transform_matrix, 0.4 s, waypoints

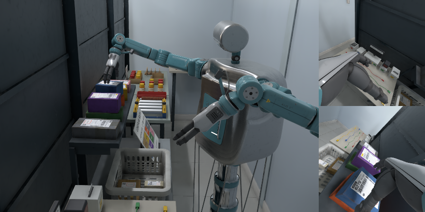R 453 -510 1301, 5 -5 -100, 62 78 0, 96, tips 15 -21 118, 21 115 119, 4 115 120. L 424 331 1358, 13 -77 -63, -84 -42 34, 96, tips 15 12 123, 21 -106 124, 4 -106 125. Base. Camera 852 1099 1751, -37 -86 -35, -92 38 2
right matrix: -0.782 0.621 0.051 0.453 0.619 0.784 -0.047 -0.510 -0.069 -0.005 -0.998 1.301; gripper: 0.096; thumb: 0.015 -0.021 0.118; index: 0.021 0.115 0.119; middle: 0.004 0.115 0.120
left matrix: 0.521 -0.844 0.128 0.424 -0.484 -0.416 -0.770 0.331 0.703 0.339 -0.625 1.358; gripper: 0.096; thumb: 0.015 0.012 0.123; index: 0.021 -0.106 0.124; middle: 0.004 -0.106 0.125
base: 0.000 0.000 0.000

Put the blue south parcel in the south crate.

right matrix: -0.797 0.600 0.065 0.464 0.597 0.800 -0.060 -0.524 -0.088 -0.009 -0.996 1.301; middle: 0.004 0.115 0.121
left matrix: 0.521 -0.844 0.128 0.424 -0.484 -0.416 -0.770 0.332 0.703 0.339 -0.625 1.359
